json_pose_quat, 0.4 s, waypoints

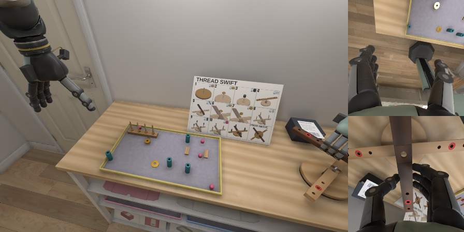R 574 -542 151, 0 1 -100, -62 78 1, 24, tips 0 -22 144, 23 20 146, 0 20 146, -23 20 146. L 472 364 355, 0 0 -100, 0 -100 0, 126, tips 0 76 145, 23 -74 147, 0 -74 147, -23 -74 147. Base. Camera 141 7 615, 77 9 -64, 11 -99 0
{"right": {"position": [0.574, -0.542, 0.151], "rotation": [0.003, -0.330, 0.944, 0.005], "gripper": 0.024, "thumb": [0.000, -0.022, 0.144], "index": [0.023, 0.020, 0.146], "middle": [0.000, 0.020, 0.146], "ring": [-0.023, 0.020, 0.146]}, "left": {"position": [0.472, 0.364, 0.355], "rotation": [0.001, -1.000, 0.000, 0.002], "gripper": 0.126, "thumb": [0.000, 0.076, 0.145], "index": [0.023, -0.074, 0.147], "middle": [0.000, -0.074, 0.147], "ring": [-0.023, -0.074, 0.147]}, "base": [0.000, 0.000, 0.000]}

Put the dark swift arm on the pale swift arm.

{"right": {"position": [0.576, -0.540, 0.137], "rotation": [0.004, -0.330, 0.944, 0.002], "gripper": 0.010, "thumb": [0.000, 0.002, 0.134], "index": [0.023, 0.008, 0.141], "middle": [0.000, 0.006, 0.142], "ring": [-0.023, 0.008, 0.142]}, "left": {"position": [0.469, 0.366, 0.355], "rotation": [0.000, -1.000, 0.000, 0.001]}, "base": [-0.001, 0.000, 0.000]}
